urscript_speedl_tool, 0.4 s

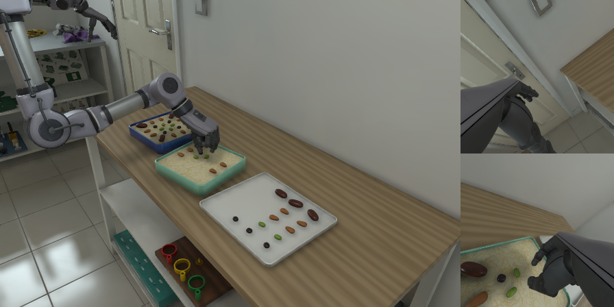R -69 534 923, 0 100 0, 99 0 -15, 10, tips 15 29 124, 22 64 126, 5 43 74, -11 40 66, -27 37 59. L -573 363 1620, 0 100 0, -80 0 -60, 96, tips 15 12 123, 26 -105 124, 5 -106 125, -16 -106 122, -40 -102 103. Base. Camera 613, 0 51 86, 100 -1 0

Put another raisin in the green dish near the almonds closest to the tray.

speedl(in_tool([-0.209, 0.127, -0.005, 0.00, -0.01, -0.50]), a=5) # right
rq_move(230) # right
set_thumb([0.000, 0.000, 0.000]) # right
set_index([0.000, 0.000, 0.000]) # right
set_middle([0.000, 0.000, 0.000]) # right
set_ring([0.000, 0.000, 0.000]) # right
set_little([0.000, 0.000, 0.000]) # right
speedl(in_tool([0.000, 0.000, 0.000, 0.00, 0.00, 0.00]), a=5) # left
rq_move(0) # left
set_thumb([0.000, 0.000, 0.000]) # left
set_index([0.000, 0.000, 0.000]) # left
set_middle([0.000, 0.000, 0.000]) # left
set_ring([0.000, 0.000, 0.000]) # left
set_little([0.000, 0.000, 0.000]) # left
set_base([0.000, 0.000, 0.000])
